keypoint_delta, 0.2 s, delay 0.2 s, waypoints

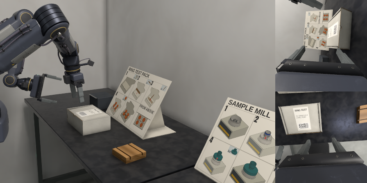R -264 395 1340, 12 99 8, 54 0 -84, 75. L -403 410 1507, 96 24 12, -22 97 -14, 110. Base. Camera 587, 1 26 97, 100 -2 0

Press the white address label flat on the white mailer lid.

R502498498481499529517499469 L500501502501500496499500497 B500500500
